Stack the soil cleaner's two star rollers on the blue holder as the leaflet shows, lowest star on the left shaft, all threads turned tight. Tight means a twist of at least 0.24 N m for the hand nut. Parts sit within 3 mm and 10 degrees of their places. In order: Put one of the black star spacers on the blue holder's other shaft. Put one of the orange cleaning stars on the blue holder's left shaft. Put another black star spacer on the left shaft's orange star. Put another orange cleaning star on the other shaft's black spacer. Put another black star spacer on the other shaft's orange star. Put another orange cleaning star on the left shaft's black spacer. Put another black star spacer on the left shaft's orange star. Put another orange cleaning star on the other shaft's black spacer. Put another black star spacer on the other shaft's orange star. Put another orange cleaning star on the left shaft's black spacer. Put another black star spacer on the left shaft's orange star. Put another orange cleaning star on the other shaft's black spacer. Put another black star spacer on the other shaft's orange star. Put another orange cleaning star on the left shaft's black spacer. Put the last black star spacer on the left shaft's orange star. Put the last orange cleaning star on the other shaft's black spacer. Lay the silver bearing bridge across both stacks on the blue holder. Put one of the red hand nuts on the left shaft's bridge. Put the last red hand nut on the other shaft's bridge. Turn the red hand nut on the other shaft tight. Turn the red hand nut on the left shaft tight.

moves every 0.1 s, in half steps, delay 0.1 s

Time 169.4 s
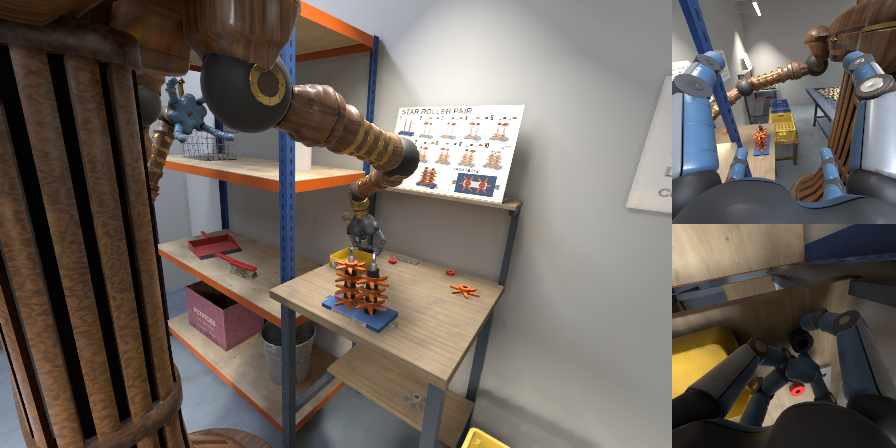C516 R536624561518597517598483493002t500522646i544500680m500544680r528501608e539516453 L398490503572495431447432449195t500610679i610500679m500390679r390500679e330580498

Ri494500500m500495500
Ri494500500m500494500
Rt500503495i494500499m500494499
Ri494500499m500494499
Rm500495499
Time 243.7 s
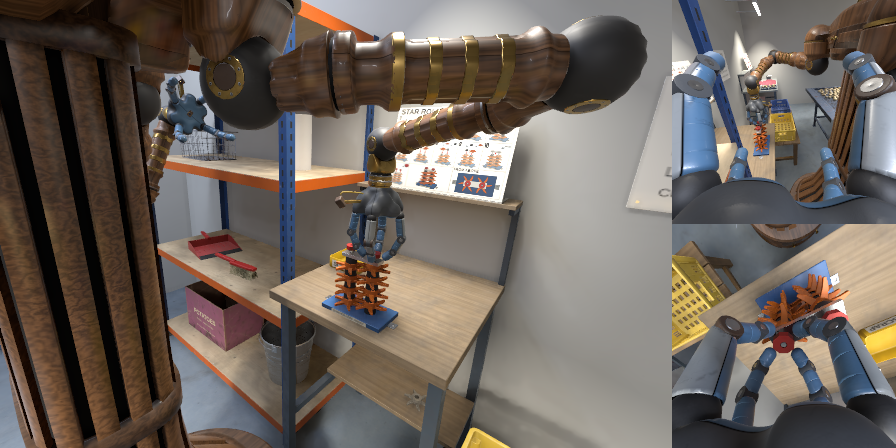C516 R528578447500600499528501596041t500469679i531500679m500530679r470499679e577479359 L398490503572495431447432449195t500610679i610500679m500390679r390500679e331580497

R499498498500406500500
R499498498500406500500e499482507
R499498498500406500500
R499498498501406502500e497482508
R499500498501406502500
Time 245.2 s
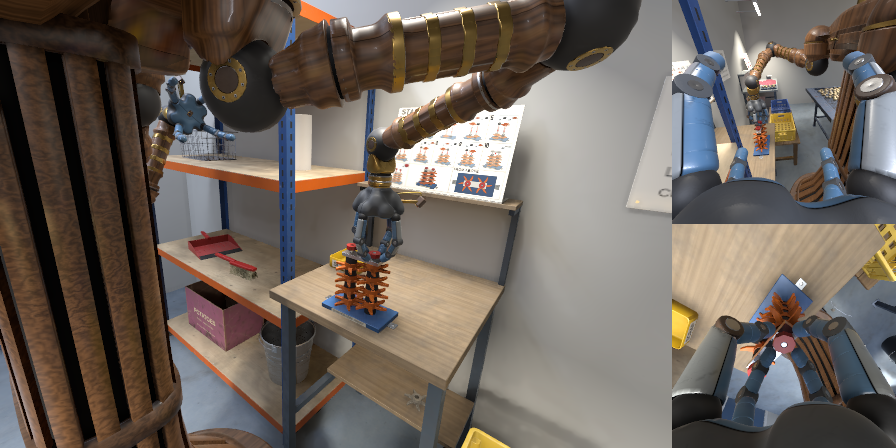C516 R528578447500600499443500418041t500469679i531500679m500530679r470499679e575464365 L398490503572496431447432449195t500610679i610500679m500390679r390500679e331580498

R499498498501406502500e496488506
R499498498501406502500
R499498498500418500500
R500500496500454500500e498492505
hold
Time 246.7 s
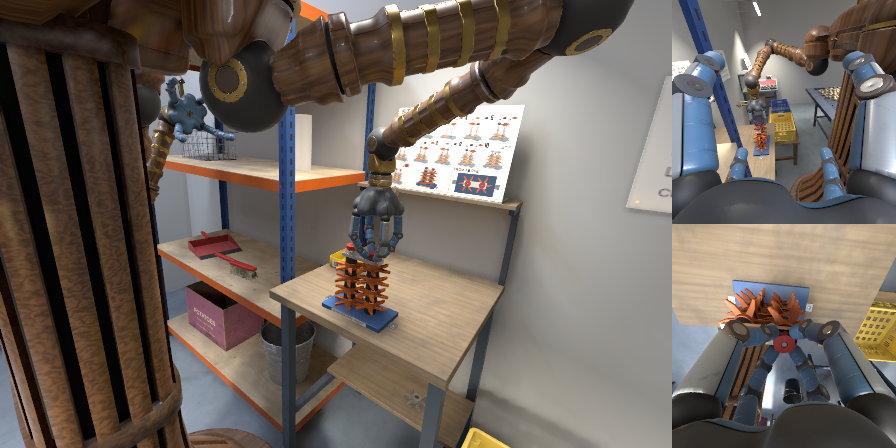C516 R528578447500600499517499402028t500476679i524500679m500524679r476500679e575461366 L398490503572496431447433449195t500610679i610500679m500390679r390500679e331580498

R499498498502582499500t500514492i480501489m500479488
R499498498502594499500t500513493r519500489e502510495
R499496498500594500500
R499496498500594500500
R499496498499594498500e503512501
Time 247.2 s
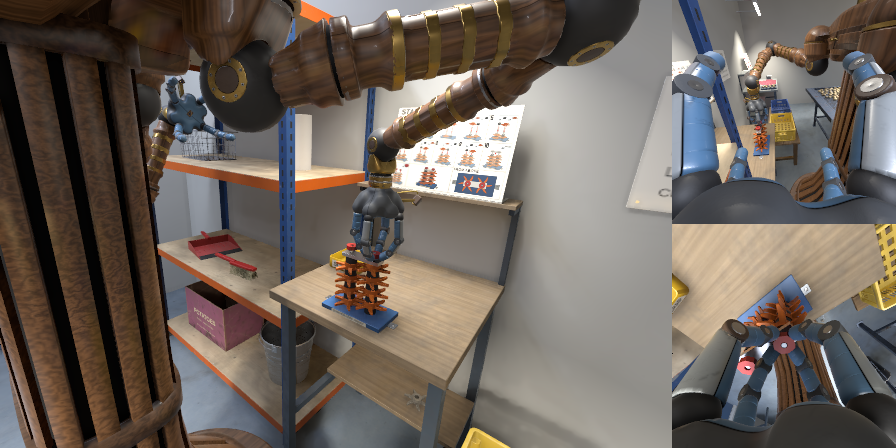C516 R529579447500600500442500419026t500477678i523500678m499523678r477500678e575464364 L398490503573496431447432449195t500610679i610500679m500390679r390500679e331580498

R499496498499594498500
R499496498500596500500e501512497
R499496498500596500500
R499496498500594500500e502512499
R499496498500594500500
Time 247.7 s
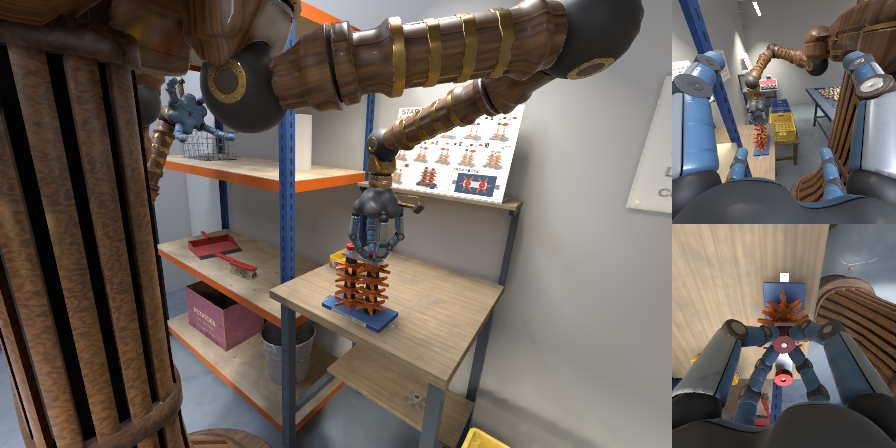C516 R529579447500600500400500506026t500477678i523500678m499523678r477500678e576469363 L398490503573496431447432449195t500610679i610500679m500390679r390500679e331580498

R497496499500594500500
R497496499500594500500e501514497
R498496496500594500500
R497496499500594500500
R497496499500594500500e502516499
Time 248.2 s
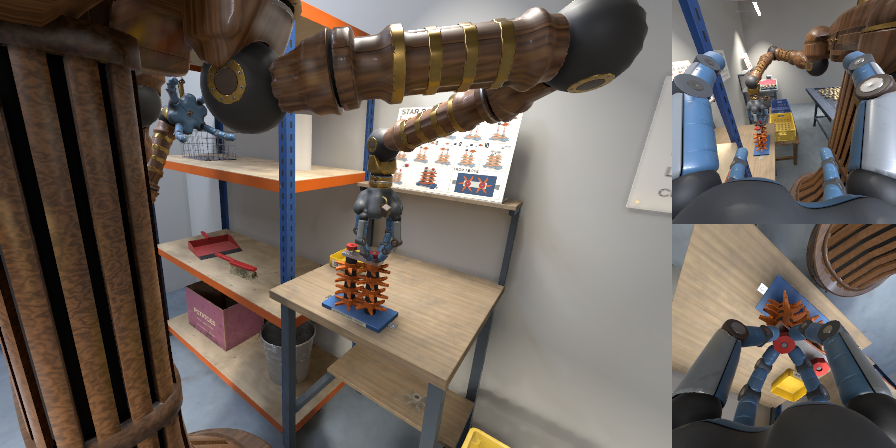C516 R529579447500600500443500582026t500477678i523500678m499523678r477500678e577474360 L398490503573496431447432449195t500610679i610500679m500390679r390500679e330580498

R499496498500594500500
R497496499500594500500
R497496499500594500500e501518497
R497496499500594500500
R497494499500594500500e500514500
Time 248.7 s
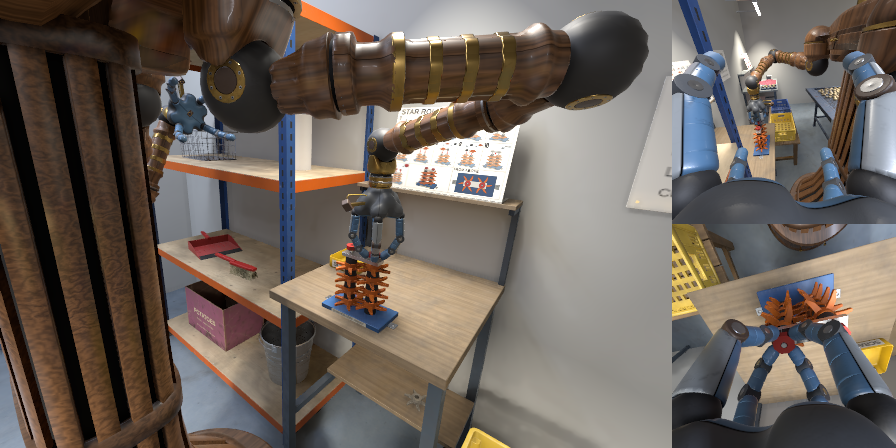C516 R529579447500600500530500595026t500477678i523500678m499523678r477500678e577479359 L398490503573496431447432449195t500610679i610500679m500390679r390500679e330580498

R499496498500594500500
R499496498500594500500
R497494499500596500500i481499489m502481489e501516497
R497496499500596500500
R497496499500594500500
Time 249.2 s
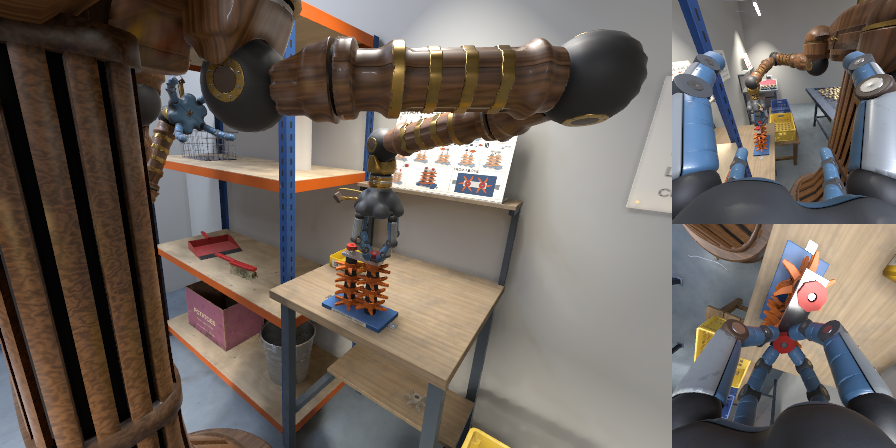C516 R529579447500600499594500535026t500477678i523499678m500523678r477500678e577485358 L398490503572496431447432449195t500610679i610500679m500390679r390500679e331580497

R497494499500594500500e502522495
R497494499500594500500
R497494499500594500500e499516498
R499494498499578498500
R497494499499542498500
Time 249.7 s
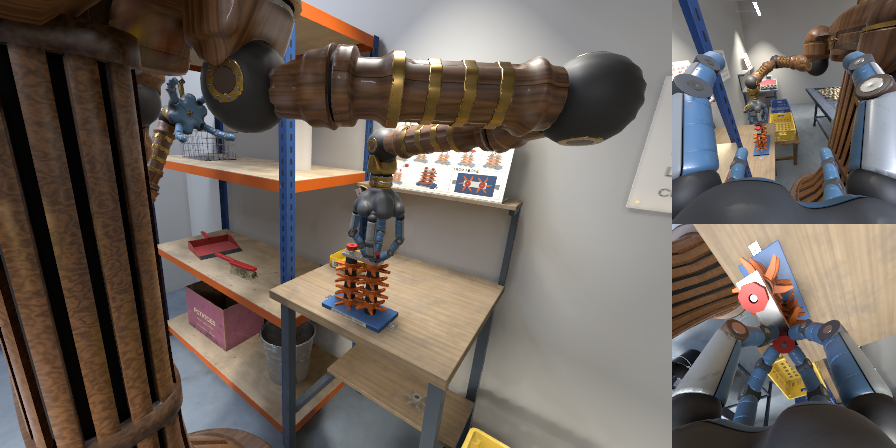C516 R529579446500600499588500452026t500477678i523499678m500523678r477500678e577491356 L398490503573496431447432449195t500610679i610500679m500390679r390500679e330580498

hold
hold
Rt500511494i484500491m500483491r516500491
Rt500505498i493500497m500493497r507500497
R499494498502498499500t500499500i501500500m500501500r499500500
R499494498502496499500t500499500r499500500
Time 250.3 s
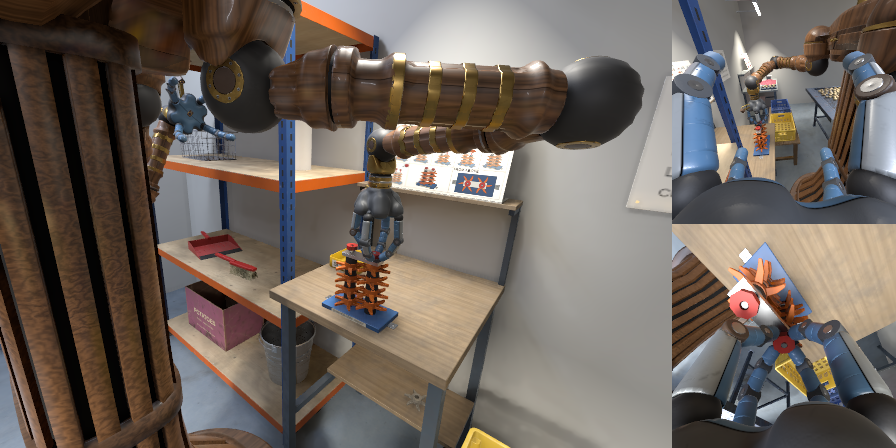C516 R528579447500600499585499447028t500477678i524500678m499524678r477500678e577491356 L398490503572496431447432449195t500610679i610500679m500390679r390500679e330580498

R499496498500494500500t500498499i501500499m500501499r499500499
R499498498500484500500t500498499i502500499m500502499r499500499
R499500498500452500500t500496500i504500500m500504500r496500500
R499500498500422500500t500497500i503500500m500503500e503478505
R499498498500408500500t500498501i502500501m500503501
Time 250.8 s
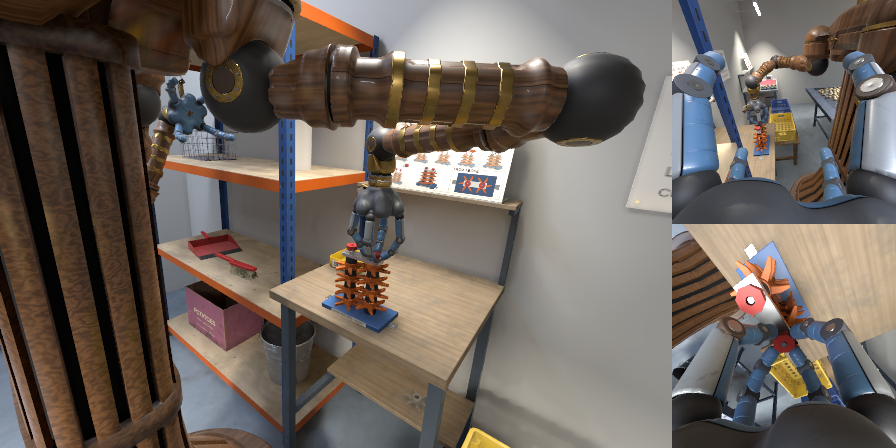C516 R528578447500600500594500465034t500473678i527500677m499527678r474500678e577490356 L398490503573496431447432449195t500610679i610500679m500390679r390500679e331580498

R499498498500406500500t500498501i502500501r498500501
R497498499501406502500e501476506
R499498498500406500500m501501500r498500500 Le501500502
R501500497500406500500i501500500r499500500
R498500496498406501500m500501500r499500500
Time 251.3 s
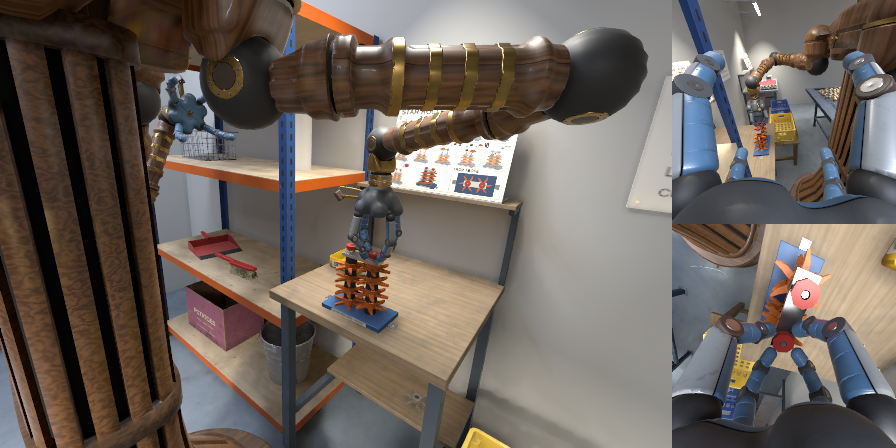C516 R528578447500600500581500559040t500470679i530500679m500530679r470500679e577482358 L398490503573496431447433449195t500610679i610500679m500390679r390500679e331581498

R499496498500406500500e500474509
R499498498500406500500
R499498498500406500500
R499500498500406500500e500480509
R499500498500406500500
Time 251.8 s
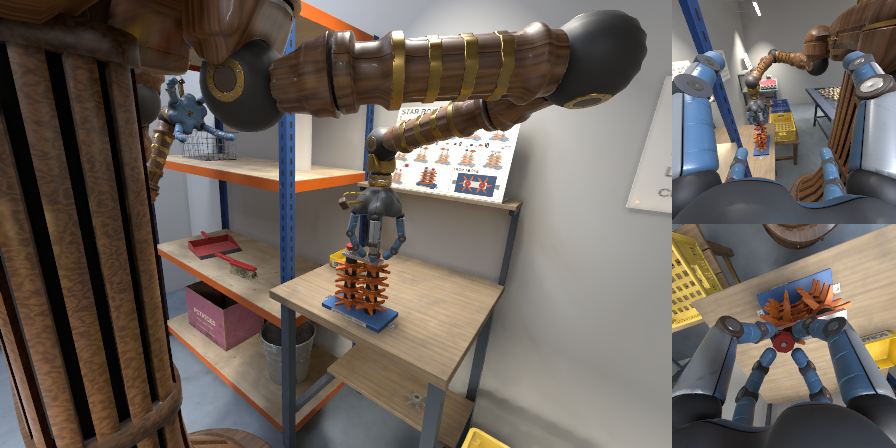C516 R528578447500600500503500600041t500470679i530500678m500530679r470500679e577476360 L398490503572496431447432449195t500610679i610500679m500390679r390500679e331580497

R499498498500406500500
R499498498501406502500e497484508
R499498498500406500500
R499498498500406500500
R496500497500406500500e499484507
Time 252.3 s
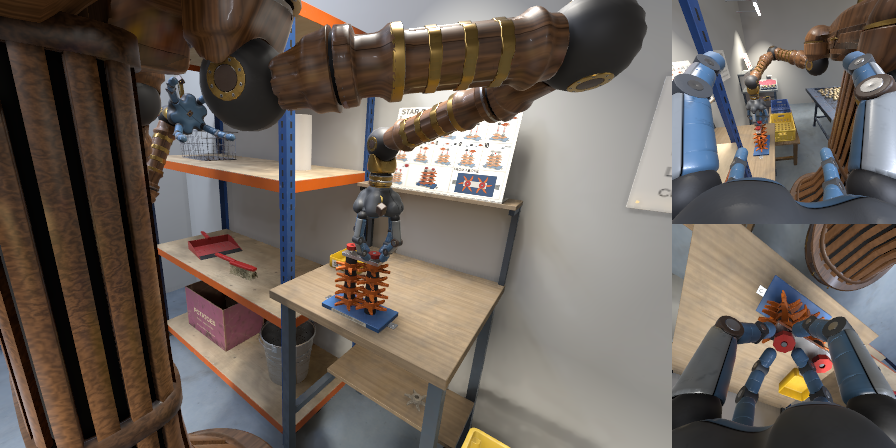C516 R529578447500600500429500571041t500470679i530500678m500530679r470500679e577472362 L398490503572496431447432449195t500610679i610500679m500390679r390500679e331580497

R498500496500406500500
R499498498500406500500
R499498498500406500500e498484510
R499498498500406500500
R499498498501406502500e497484508
